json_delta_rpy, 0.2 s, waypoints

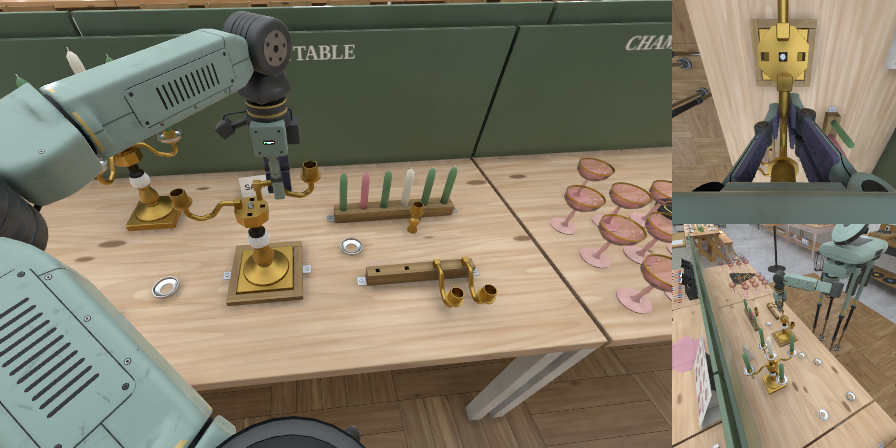R 708 -97 991, 1 1 -100, 96 -26 0, 10. Base. Camera 232 -30 1352, 67 -26 -70, -36 -93 0

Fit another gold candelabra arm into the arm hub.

{"arm": {"position": {"x": -0.5, "y": -1.0, "z": -0.9}, "rotation": {"roll": -0.1, "pitch": 0.0, "yaw": -0.2}, "grip": 0.00}}
